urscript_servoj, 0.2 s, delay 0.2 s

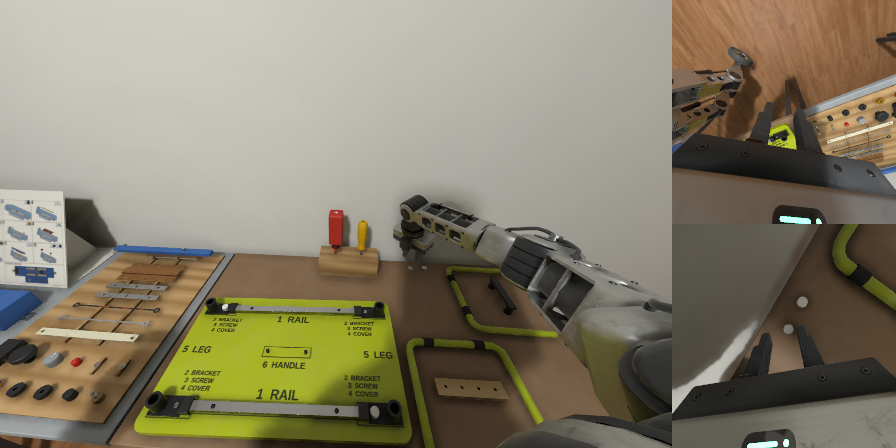R joints 53 51 -55 58 54 -79 79, 517 -504 61, 8 -25 -97, -96 -26 -1, 36. L joints 69 101 -60 127 -81 94 -40, 279 400 264, 1 -1 -100, 92 38 0, 29. Torso joints 468. Base. Head -26 34. Camera 120 -38 560, 75 -36 -55, -43 -90 0
servoj([0.9184, 0.8890, -0.9534, 1.0193, 0.9357, -1.3711, 1.3808]) # right
rq_move(173) # right
servoj([1.2079, 1.7675, -1.0525, 2.2251, -1.4094, 1.6454, -0.6929]) # left
rq_move(188) # left
set_torso([0.468])
set_base([0.000, 0.000, 0.0000])
set_head([-0.4451, 0.5863])

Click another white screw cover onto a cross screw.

servoj([0.8676, 0.8322, -0.9608, 0.9171, 0.9141, -1.2799, 1.3529]) # right
